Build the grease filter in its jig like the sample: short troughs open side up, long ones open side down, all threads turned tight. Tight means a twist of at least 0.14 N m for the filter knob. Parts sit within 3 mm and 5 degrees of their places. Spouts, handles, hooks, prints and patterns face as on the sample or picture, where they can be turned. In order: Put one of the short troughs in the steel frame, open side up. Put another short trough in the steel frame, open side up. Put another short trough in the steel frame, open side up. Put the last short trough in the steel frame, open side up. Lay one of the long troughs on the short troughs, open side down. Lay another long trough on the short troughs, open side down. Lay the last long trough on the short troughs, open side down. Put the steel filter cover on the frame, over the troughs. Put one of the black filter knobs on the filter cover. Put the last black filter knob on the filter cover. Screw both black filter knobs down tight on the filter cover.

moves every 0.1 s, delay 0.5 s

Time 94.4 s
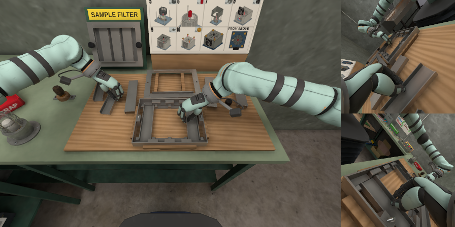C553 R514599318489599502401489491000t513534604i518544605m503543605e605557286 L445600345500600500401500516000t513465605i517455605m503456606e394550284 E500540

R501496499t500498500i500502500m500502500 L509470494500499500500
R501492499t500494500i500506500m500507500 L519479489500498499500
R500480499t500489500i500511501m500513500 L533489481500497498500e500494500
R501470500t500484500i500516500m500517499 L545496475500496497500e501497501
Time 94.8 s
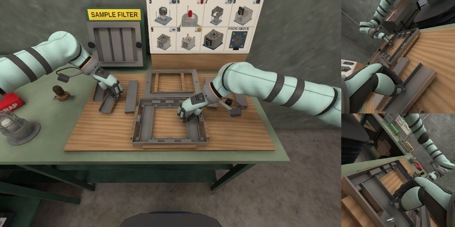C553 R514599318489599502401489491000t513533604i518545605m503544606e605557286 L446596344500600500401500516000t513465605i517455605m503456605e394549284 E500540

R505472505500501499500t500482500i499519500m500518499 L551498472500495496500e504500503
R510479512499502499500t500486500m500514500 L554499471500495496500e508501506
R520488524499504498500m500508500 L554499471500495496500e511501509
R528496536499506497500 L553499471499495496500e514501511
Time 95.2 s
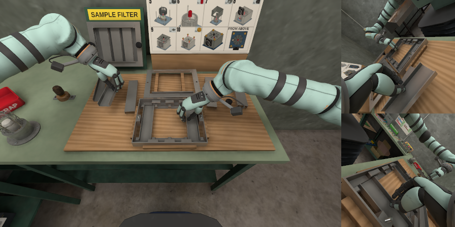C553 R514596318489599502401489491007t513529604i519549605m503549606e605556286 L452585341501600500401501514000t513465605i517455605m503456605e394543283 E500540

R533499544499507496500 L550499473499496496500e517500512
R535498546500507496500 L543499476500496496500e517498511
R535498545500507496500 L529503483
R532499542500507496500 L516506490500499498500
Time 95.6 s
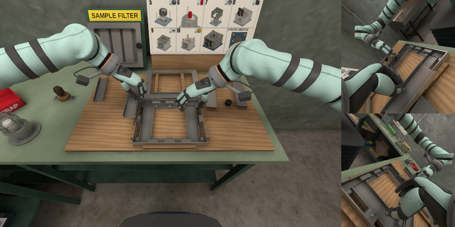C553 R517586323490600502401491493045t513511605i518569605m503568605e605550287 L475585330505600500400505506000t513465605i517455605m503456605e395542284 E500540

R524503532500505496500 L506508495
R515507521500503497500 L501509498
R508512510
R503516502501501499500 L500500499
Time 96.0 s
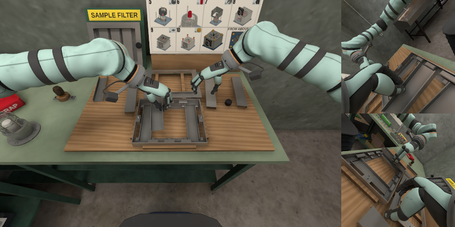C553 R532586343496600501400495503049t513509604i518570605m503570605e603549287 L494586319510600500400510500000t513465605i517455605m503456605e401541288 E500540

R500513499 L500499498
R500507499
R499503499
hold
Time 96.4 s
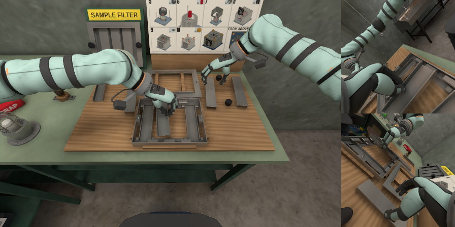C553 R542588356500600499400500510049t513509604i518570605m503570605e598549291 L497590318511599500401511499000t513465605i517455605m503456605e403543290 E500540

hold
hold
L500499499501501501500
L499500499502502502500
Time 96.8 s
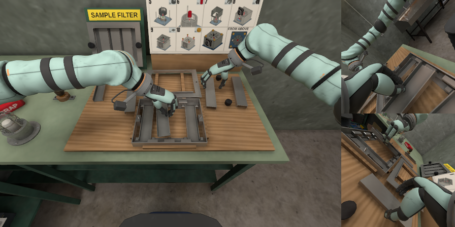C553 R542594356500600500401500510049t513509604i518570605m503570605e597552291 L497590318511599500401511499000t513465605i517455605m503456605e403543290 E500540

L499501499503504502500
L499502498504506502500
L499504498504505502500
L499505499503503502500
L499506499503501501500
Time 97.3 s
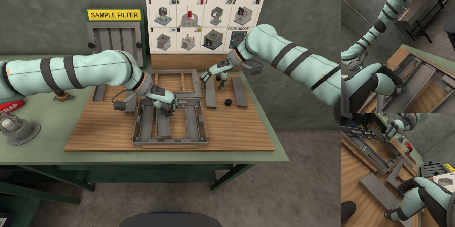C553 R542594356500600500401500510049t513509604i518570605m503570605e597552291 L497590318510599501401510500000t513465605i517455605m503456605e403543290 E500540

L499508498503500500500t500483493i500509497
L499508498
L499506499
L500504498
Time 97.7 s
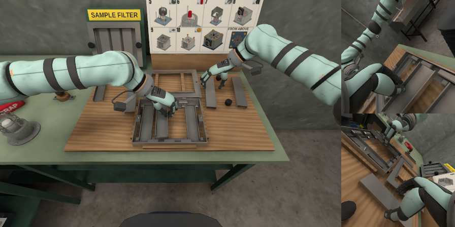C553 R542594356500600500401500510049t513509604i518570605m503570605e597552291 L497592318507600505401507507000t513465605i517455605m503456605e404544290 E500540

L500502497
L500502498498500500500
L500504499496500500500
L501503500496500500500
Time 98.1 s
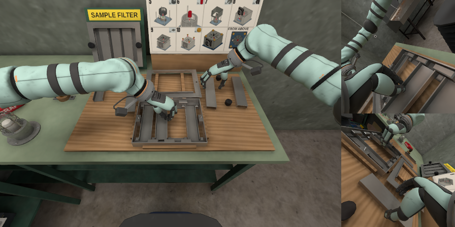C553 R542594356500600500401500510049t513509604i518570605m503570605e597552291 L497596318507599508401506509000t513465605i518455605m503456606e403546290 E500540

L501501500496500500500
L500500500i498510495
hold
hold
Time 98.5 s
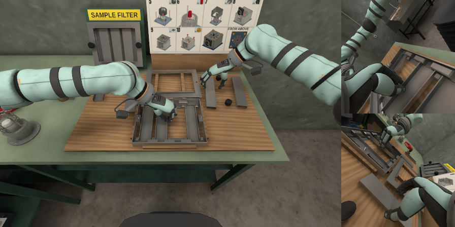C553 R542594356500600500401500510049t513509604i518570605m503570605e597552291 L497598317507600507401506508000t513465605i519455605m503456606e403547290 E500540

hold
hold
Lt500492497i500505498m500504498
L500498499t500501500i500501500m500501500
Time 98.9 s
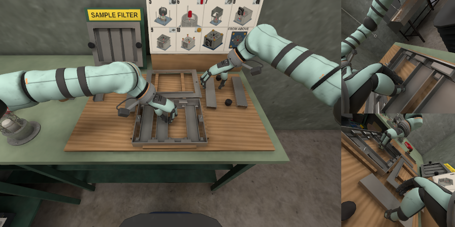C553 R542594356500600500401500510049t513509604i518570605m503570605e597552291 L497599318507600502401507508000t513465605i519455605m503456606e405549291 E500540

Li500499500m500499500
Lt500501500i500498500m500498500
L499496498t500501500i500498500m500497500
L499491498t500502500i500497500m500497500
L500479499t500509500i500492500m500492500
L499470500t500510500i500491500m500490499
L493472502i500493500m500492499
L484479507500499501500
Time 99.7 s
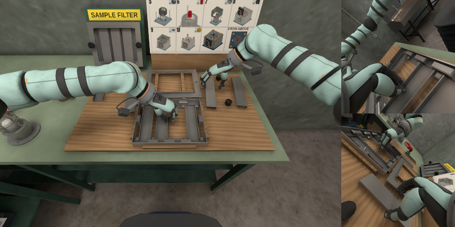C553 R542594356500600500401500510049t513509604i518570605m503570605e597552291 L497599318507600502401506508000t513467605i518453605m503455606e405549291 E500540

L470489515500498501500
L458496523500496501500e482498488
L451499527500495501500
L448499528500496502500
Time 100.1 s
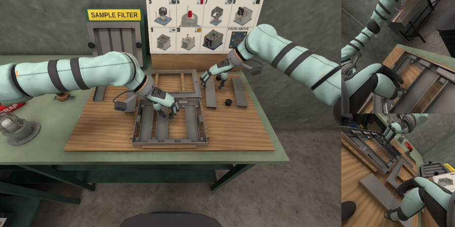C553 R542594356500600500401500510049t513509604i518570605m503570605e597552291 L497591318507600502401507508013t513473605i518447605m503447606e404544291 E500540

L447499529499496502500
L447499529499495502500
L448499529500495502500
L448499529500495502500
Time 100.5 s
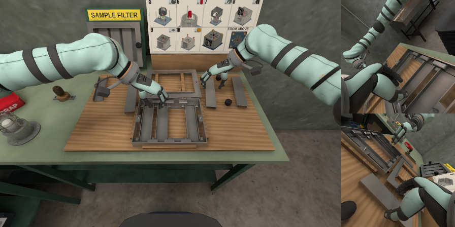C553 R542594356500600500401500510049t513509604i518570605m503570605e597552291 L484586325506600502400506504021t513477605i518443605m503443605e398541287 E500540

L447499529500495502500e503500503
L447499529500495503500e508503508
L449498528500495503500e514514513
L453499526500496502500e521518517
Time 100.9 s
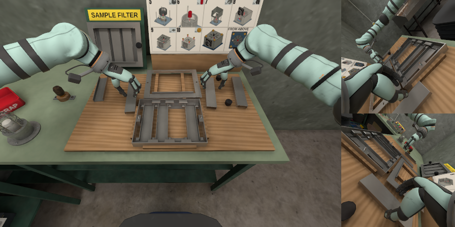C553 R542594356500600500401500510049t513509604i518570605m503570605e597552291 L461586338504600501400504498021t513477605i518443605m503443605e391543281 E500540

L465504520500497502500e523514518
L478509512499497502500e521511515
L489514505e515512510
L498517501e510513504
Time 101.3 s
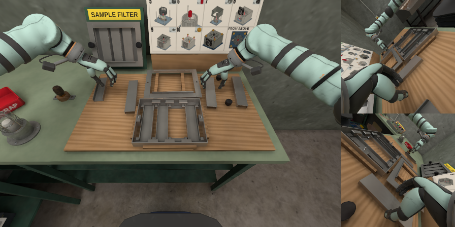C553 R542594356500600500401500510049t513509604i518570605m503570605e598552291 L437585351502600501400502490021t513477605i518443605m503443605e391543281 E500540

L501513498e506511503
L501507498
hold
hold
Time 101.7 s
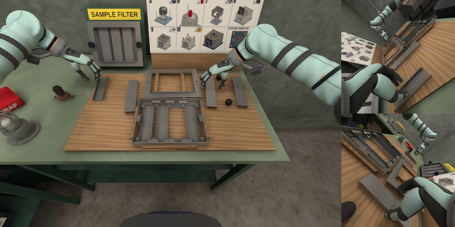C553 R542594356500600500401500510049t513509604i518570605m503570605e598552291 L420587360501600500401501485021t513477605i518443605m503443605e399549287 E500540

hold
hold
hold
L501498497
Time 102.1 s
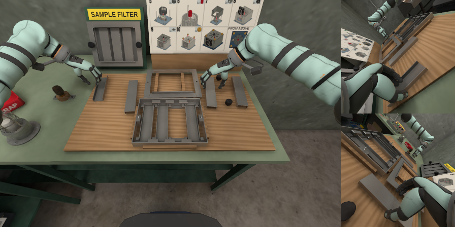C553 R542594356500600500401500510049t513509604i518570605m503570605e598552291 L419594361500600500401500485021t513477605i518443605m503443605e400554288 E500540

hold
L501498498
hold
hold
L501501498t500495500i500503500m500502500
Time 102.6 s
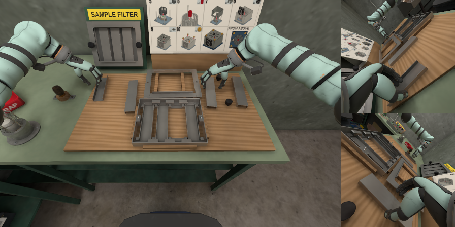C553 R542594356500600500401500510049t513509604i518570605m503570605e598552291 L419594361500600500401500485021t513477605i518443605m503443605e400554288 E500540

L501503498t500493500i500505500m500505500
L502507498i500505500
L502511497t500494500i500505500m500505500
L502509497t500494500i500505500m500505500
L501505498t500494500i500505500m500505500
L501501498t500494500i500506500m500505500
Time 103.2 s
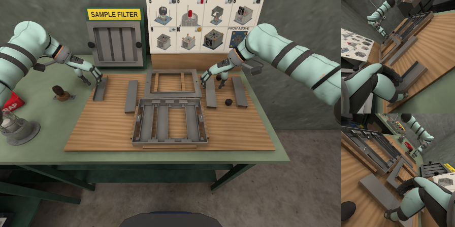C553 R542594356500600500401500510049t513509604i518570605m503570605e598552291 L420594361500600500401500485020t513477605i518444605m503443605e400554287 E500540

Li500506500m500505500
Lt500498500i500506500m500505500
Lt500494498i499503498m500501499
L500498498t501487495i499507497m500502498
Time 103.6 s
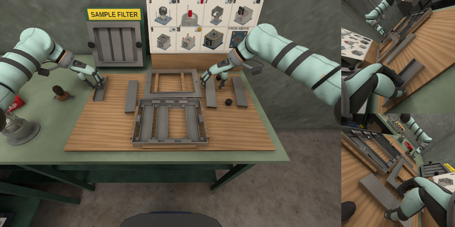C553 R542594356500600500401500510049t513509604i518570605m503570605e598552291 L420599361500600500401500485007t513469605i518450606m503449605e400556287 E500540

L500495498t502481492i499509495m501503497
L501485498t502481492i499511495m501505497
L502474498t502483493
R501498498 L504467496i498512495m500507497
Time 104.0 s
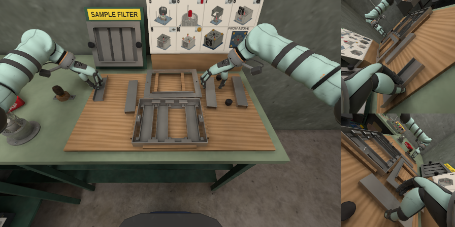C553 R542594356500600500401500510049t513509604i518570605m503570605e598552291 L420599361500600500401500485000t513466606i518454606m503454606e400557287 E500540

L508468494
L521478488501501500500
L533490480501502500500
L544496474500503499500e489503491
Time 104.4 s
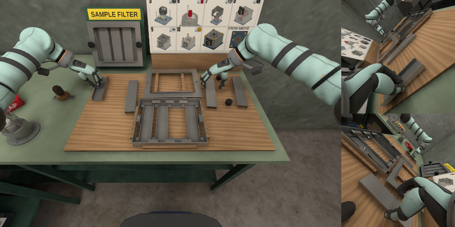C553 R542594356500600500401500510049t513509604i518570605m503570605e598552291 L420597361500600500401500485000t513463605i519454606m504453605e400556287 E500540

L551498471499503499500
L554499470500503499500
L555499470500503499500
L555499470
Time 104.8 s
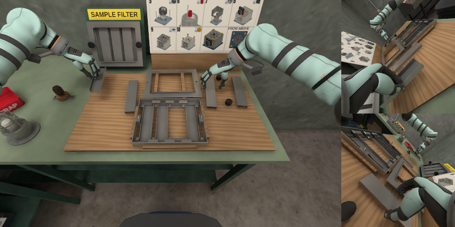C553 R542594356500600500401500510049t513509604i518570605m503570605e598552291 L425585358499600500401499486000t513463605i517454606m503454605e396551285 E500540

L555499470500503499500
L555499470500503499500
L554498470499503499500
L555498470499503499500
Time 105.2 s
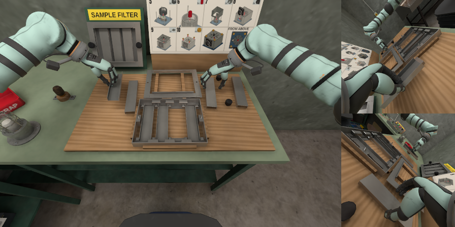C553 R542594356500600500401500510049t513509604i518570605m503570605e598552291 L446585347499600501401499490000t513463605i517454606m503454605e392553282 E500540

L554499471500503499500
L549499473500503499500
L541499476
L528502483500501498500
